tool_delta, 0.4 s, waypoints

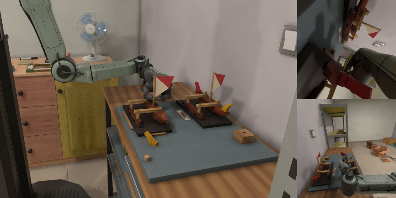R 34 352 904, -28 26 -92, 95 -6 -30, 0, tips 23 42 129, 25 66 131, 8 55 75, -13 52 68. Camera 1293, 1 36 93, 100 -3 0

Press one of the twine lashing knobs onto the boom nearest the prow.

R495501477500500500508t500493500i499509499m500499506r500498505
